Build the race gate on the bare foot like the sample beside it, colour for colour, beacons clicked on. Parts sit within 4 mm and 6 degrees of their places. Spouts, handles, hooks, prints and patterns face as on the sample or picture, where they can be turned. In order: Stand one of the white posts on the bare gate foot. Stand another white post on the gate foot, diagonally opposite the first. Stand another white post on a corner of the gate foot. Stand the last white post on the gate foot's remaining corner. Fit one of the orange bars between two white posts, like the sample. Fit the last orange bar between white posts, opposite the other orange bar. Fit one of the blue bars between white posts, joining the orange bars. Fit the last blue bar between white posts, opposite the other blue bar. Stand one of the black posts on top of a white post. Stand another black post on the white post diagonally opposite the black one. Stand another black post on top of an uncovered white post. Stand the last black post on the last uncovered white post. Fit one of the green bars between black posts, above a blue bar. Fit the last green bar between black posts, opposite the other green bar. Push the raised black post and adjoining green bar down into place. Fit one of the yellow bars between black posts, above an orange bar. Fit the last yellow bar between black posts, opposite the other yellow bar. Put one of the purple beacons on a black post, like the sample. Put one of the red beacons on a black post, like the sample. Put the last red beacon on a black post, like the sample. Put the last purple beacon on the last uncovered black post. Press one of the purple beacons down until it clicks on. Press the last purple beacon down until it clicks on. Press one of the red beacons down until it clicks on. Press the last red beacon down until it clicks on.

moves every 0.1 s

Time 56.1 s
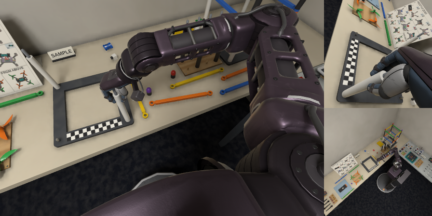C560 R465600316499600501401499513012t513526604i520550606m505551605r492536547l483533545e554553328 E477560

R500509499
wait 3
R500504499t501508498i499496499m500496499
R500502499t500501500i500500501m500499500
R500501500t500498500i500502500m500502500
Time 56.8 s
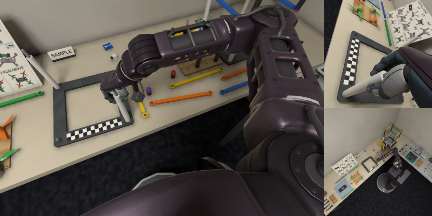C560 R465601316499600501401499513013t513525604i520550606m505551605r492536547l483533545e554554329 E477560

Rt500496500i500504500m500504500
R500500499t500490500i500513499m500511500r500500501l500500501
R499498499t500490500i500513499r500497503
R499491499t500495500i500508499m500507500r500498505l500500503
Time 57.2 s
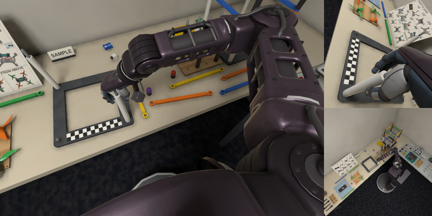C560 R465601316499600501401499513031t513517605i520560606m505560605r492535548l483533546e554554328 E477560

R499483499i500502500r500499503l500500503
R500474499t500502500r500500502
R500468500500501500500r500500502l500500502
R503460504500502500500
